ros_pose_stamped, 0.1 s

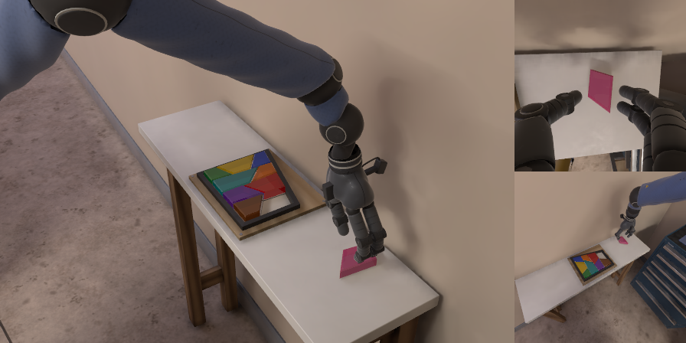R 321 -995 65, 3 -15 -99, -73 -68 8, 62, tips 0 -43 176, 15 41 178, -15 41 178. Base. Camera -515 -1110 820, 76 29 -58, 33 -94 -3
pose: {position: {x: 0.3210, y: -0.9954, z: 0.0654}, orientation: {x: 0.915, y: -0.396, z: 0.043, w: 0.064}}
gripper: {position: 0.0619}
thumb: {thumb_x: 0.0000, thumb_y: -0.0431, thumb_z: 0.1764}
index: {index_x: 0.0152, index_y: 0.0414, index_z: 0.1780}
middle: {middle_x: -0.0152, middle_y: 0.0413, middle_z: 0.1780}
base: {forward: 0.0000, left: 0.0000, turn_left: 0.000}

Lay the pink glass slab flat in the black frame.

pose: {position: {x: 0.3247, y: -1.0020, z: 0.0512}, orientation: {x: 0.918, y: -0.396, z: -0.001, w: 0.020}}
gripper: {position: 0.0626}
thumb: {thumb_x: 0.0000, thumb_y: -0.0433, thumb_z: 0.1764}
index: {index_x: 0.0152, index_y: 0.0418, index_z: 0.1780}
middle: {middle_x: -0.0152, middle_y: 0.0421, middle_z: 0.1780}
base: {forward: -0.0001, left: 0.0000, turn_left: 0.000}
